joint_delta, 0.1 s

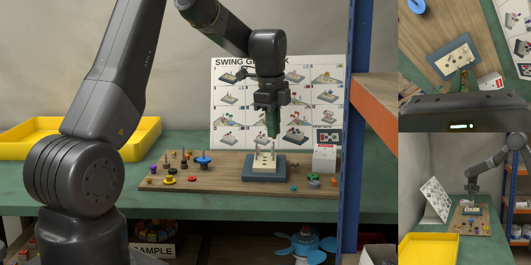R joints -5 44 72 -1 57 -89, 655 -15 119, 11 0 -99, 99 8 11, 15. Torso joints 440. Base. Camera -322 -582 467, 73 61 -30, 63 -77 -4

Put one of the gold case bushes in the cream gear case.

R490468557500459536485 B500500500
